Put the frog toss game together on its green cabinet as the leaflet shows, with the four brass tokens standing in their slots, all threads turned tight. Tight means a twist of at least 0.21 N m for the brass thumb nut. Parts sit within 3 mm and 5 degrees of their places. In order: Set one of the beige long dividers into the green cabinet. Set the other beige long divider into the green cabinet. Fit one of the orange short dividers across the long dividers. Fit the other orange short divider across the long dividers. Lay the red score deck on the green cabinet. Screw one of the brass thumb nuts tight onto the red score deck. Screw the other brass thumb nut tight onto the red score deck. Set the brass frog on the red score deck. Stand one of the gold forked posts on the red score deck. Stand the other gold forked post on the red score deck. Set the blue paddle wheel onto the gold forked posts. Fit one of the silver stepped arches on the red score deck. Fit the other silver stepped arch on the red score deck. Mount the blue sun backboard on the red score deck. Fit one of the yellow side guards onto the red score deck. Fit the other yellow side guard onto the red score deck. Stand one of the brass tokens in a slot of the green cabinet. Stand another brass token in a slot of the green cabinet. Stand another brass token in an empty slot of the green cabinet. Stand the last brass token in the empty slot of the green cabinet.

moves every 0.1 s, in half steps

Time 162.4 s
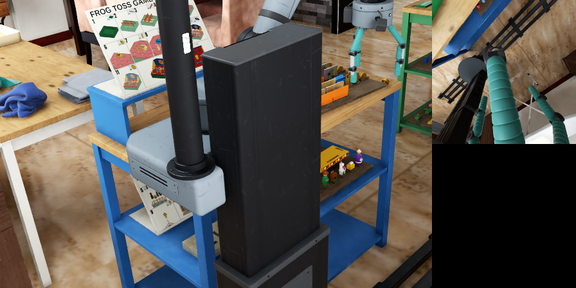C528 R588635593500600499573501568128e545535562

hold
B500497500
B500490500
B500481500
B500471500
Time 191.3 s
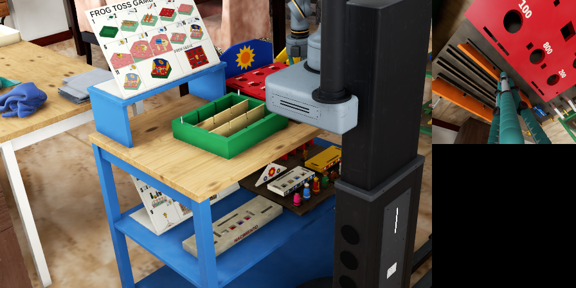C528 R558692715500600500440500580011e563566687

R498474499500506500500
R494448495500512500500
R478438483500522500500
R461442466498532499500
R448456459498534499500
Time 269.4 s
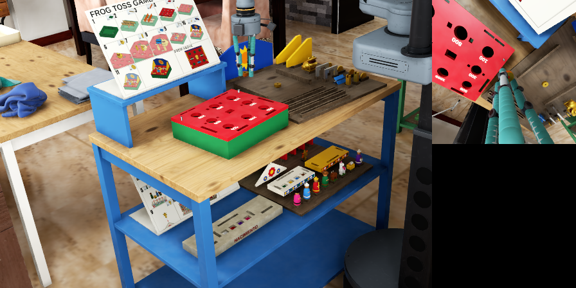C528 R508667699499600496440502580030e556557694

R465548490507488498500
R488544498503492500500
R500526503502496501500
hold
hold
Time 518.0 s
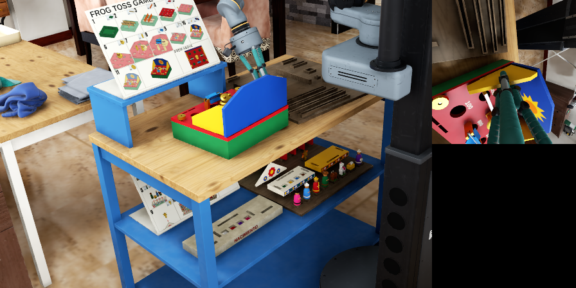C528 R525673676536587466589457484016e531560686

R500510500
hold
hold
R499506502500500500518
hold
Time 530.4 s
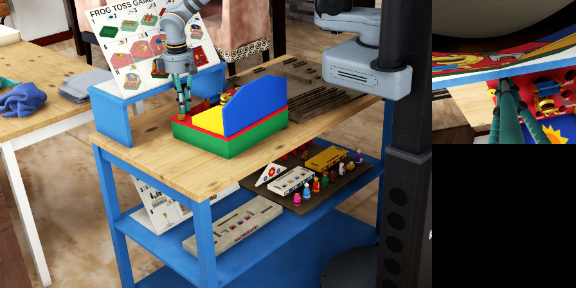C528 R454681663501600499524500597009e504577656

hold
hold
hold
hold
hold
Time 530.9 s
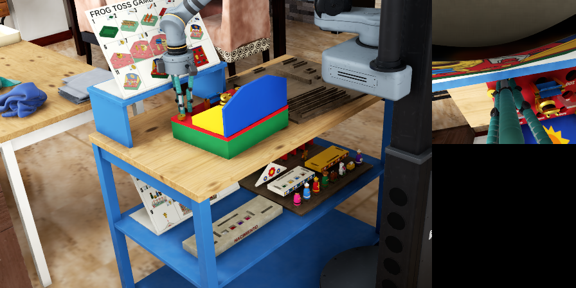C528 R454682662501600499524500597022e504577656

R500482500
R500454500
R509430507500498500500
R527416521500492500500
R547426540500490500500e546438532
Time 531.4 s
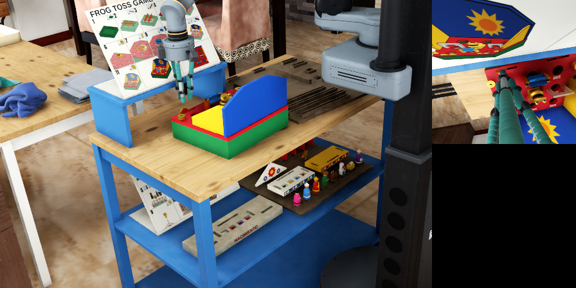C528 R456669664500600500521500598022e508567658

R565450557498488499500
R579476568500488497506
R582494570500488497500
R583504569500486497500
R582508570498486499500
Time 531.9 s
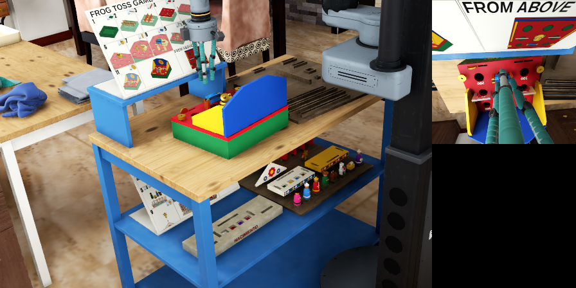C528 R476662682500600500509500600028e524555670

R582510570498486499500
R584510572501486498500
R582508570501486498500
R582508570500486500500
R584510572500486500500
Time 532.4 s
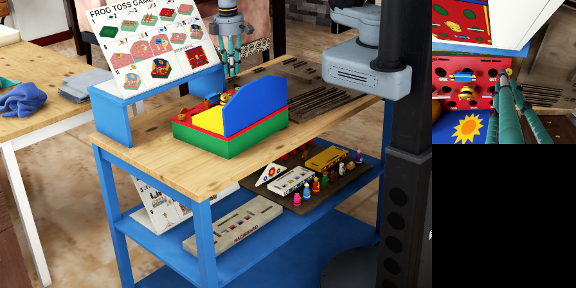C528 R499664700500600500496500600028e538550683

R584510572500486500500
R582508570500486497500
R582508570500486497500
R582510570501486498500
R584510572500486500500
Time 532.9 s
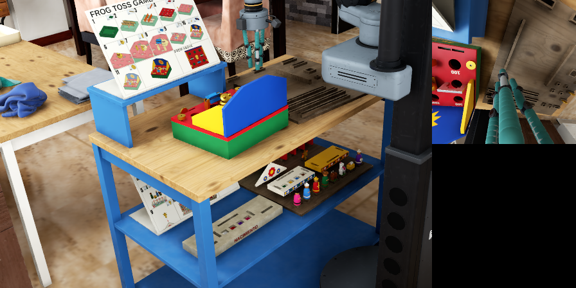C528 R521667719500600499482501598028e552549696

R584508572500486500500
R582508570500486500500
R582508570501486498500
R582508570503484500500
R582508570502484501500
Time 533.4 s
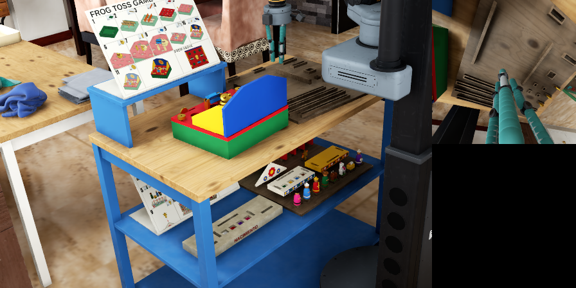C528 R543669738500600499469501595028e568551708

R582510570500486500500
R582510570501488498500
R582510570501486498500
R582508570501486498500
R584508572502486501500
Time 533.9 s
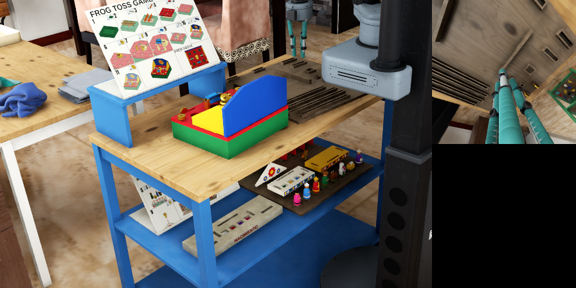C528 R565672757500600499456501590028e583557719

R582508570502486501500
R584508572501488498500
R582512570501488498500
R580518569503488500500
R573530563503488500500
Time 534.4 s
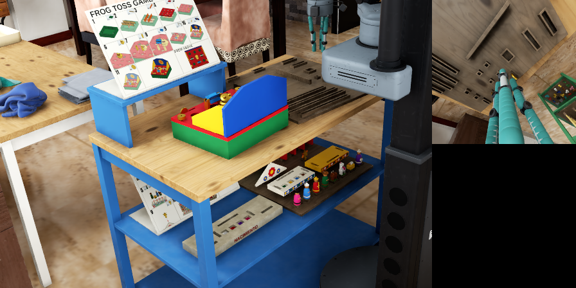C528 R588675776500600499446501584028e597568729

R560544553503490500500
R538554535503492500500
R516554518
R502538507503498500500
R499516502
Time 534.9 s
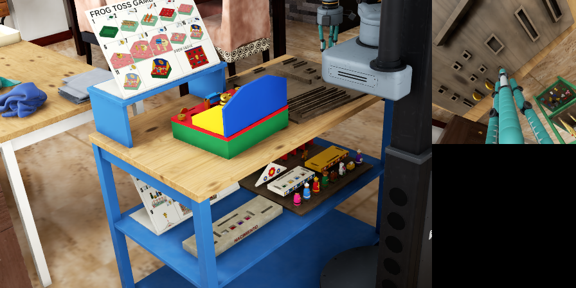C528 R597687784500600499441501581028e603583734

hold
R498500499500500500500
hold
hold
hold
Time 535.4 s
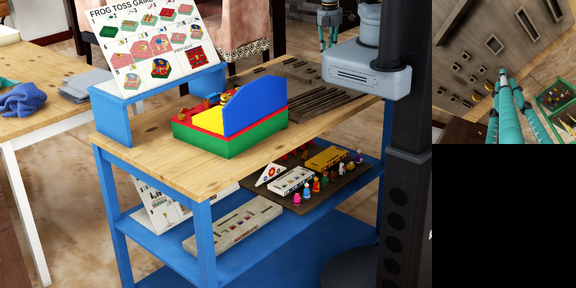C528 R597688784500600499441500580028e602583734

R500508500
R500518500501498498500
R500528500
R500532500
R502524501
